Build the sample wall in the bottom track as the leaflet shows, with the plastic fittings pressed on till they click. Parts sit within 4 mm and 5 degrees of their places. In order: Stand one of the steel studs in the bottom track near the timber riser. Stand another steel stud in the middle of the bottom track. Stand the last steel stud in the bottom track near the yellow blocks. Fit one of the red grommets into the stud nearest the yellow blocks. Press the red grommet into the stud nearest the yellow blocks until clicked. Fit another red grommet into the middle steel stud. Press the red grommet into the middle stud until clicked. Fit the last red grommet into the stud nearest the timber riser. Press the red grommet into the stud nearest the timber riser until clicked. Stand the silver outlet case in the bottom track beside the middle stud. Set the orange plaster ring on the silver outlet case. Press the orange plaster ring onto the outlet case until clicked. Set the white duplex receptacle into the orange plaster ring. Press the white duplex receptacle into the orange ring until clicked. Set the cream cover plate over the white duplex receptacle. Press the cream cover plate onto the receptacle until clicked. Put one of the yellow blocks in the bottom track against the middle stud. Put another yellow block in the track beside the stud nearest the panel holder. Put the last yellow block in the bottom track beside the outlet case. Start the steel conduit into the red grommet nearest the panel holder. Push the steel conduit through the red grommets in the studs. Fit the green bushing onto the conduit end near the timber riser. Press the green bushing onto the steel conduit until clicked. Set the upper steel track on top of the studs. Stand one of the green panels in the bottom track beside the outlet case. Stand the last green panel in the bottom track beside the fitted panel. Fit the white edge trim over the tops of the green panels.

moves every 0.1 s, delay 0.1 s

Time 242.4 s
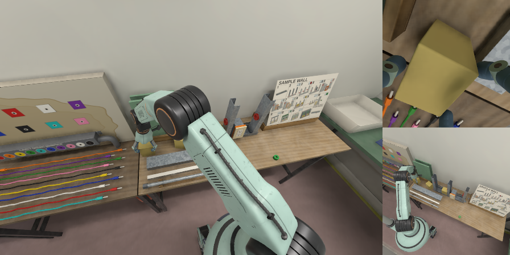C550 R434668358482598497518500402079t500444647i536521647m462522647e495555310 E488550

Ri496498500m505497500
Ri496498500
Rt500503500i501500500m501500500
Rt500507500i497498499m504498499
Rt500511500i504502500m497502500
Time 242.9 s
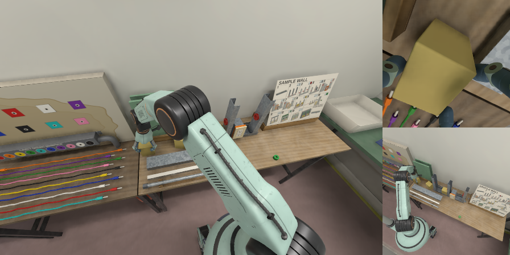C550 R434668358482598497518500402072t500445647i533519647m467520647e495555310 E488550

Rt500502500i497498499m503497499
Rt500504500i492494498m508494498
Rt500506499i487490496m513490496
Rt500509499i489492497m511492497
